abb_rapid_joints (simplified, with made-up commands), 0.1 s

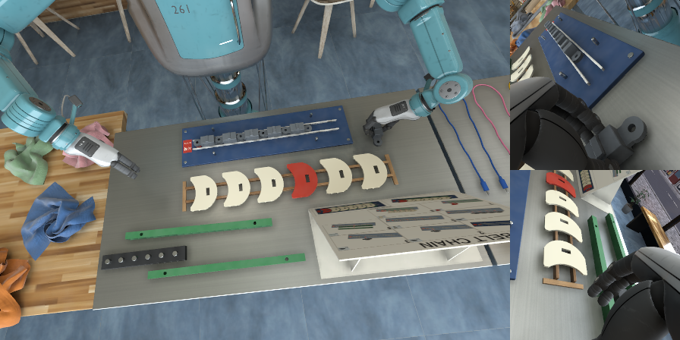R joints 63 68 -72 106 90 -48 -23, 453 -270 152, 0 0 -100, 58 81 0, 56, tips 15 11 124, 22 82 126, 4 82 125. L joints 46 61 -59 49 116 -83 -119, 383 483 25, 0 0 -100, 7 100 0, 25, tips 15 -25 124, 21 -65 126, 5 -66 125. Torso joints 400. Base. Camera 755 119 736, -38 -5 -93, 11 99 -10
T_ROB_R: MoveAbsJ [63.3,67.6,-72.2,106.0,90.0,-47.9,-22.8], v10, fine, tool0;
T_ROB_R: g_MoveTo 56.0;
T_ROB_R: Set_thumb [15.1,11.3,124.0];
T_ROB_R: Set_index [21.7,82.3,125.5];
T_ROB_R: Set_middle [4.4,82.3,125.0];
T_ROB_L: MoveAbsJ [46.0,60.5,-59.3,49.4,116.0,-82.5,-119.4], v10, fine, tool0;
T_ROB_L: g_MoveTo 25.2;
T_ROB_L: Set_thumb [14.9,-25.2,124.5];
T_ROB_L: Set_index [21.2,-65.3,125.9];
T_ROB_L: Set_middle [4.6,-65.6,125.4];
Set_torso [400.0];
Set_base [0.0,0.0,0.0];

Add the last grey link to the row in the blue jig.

T_ROB_R: Set_thumb [15.2,11.0,123.9];
T_ROB_R: Set_index [21.7,82.5,125.5];
T_ROB_L: MoveAbsJ [46.0,60.8,-59.3,49.9,116.0,-82.5,-119.1], v20, fine, tool0;
T_ROB_L: g_MoveTo 7.3;
T_ROB_L: Set_thumb [17.0,-47.0,117.5];
T_ROB_L: Set_index [20.3,-51.2,120.9];
T_ROB_L: Set_middle [4.6,-57.8,122.8];
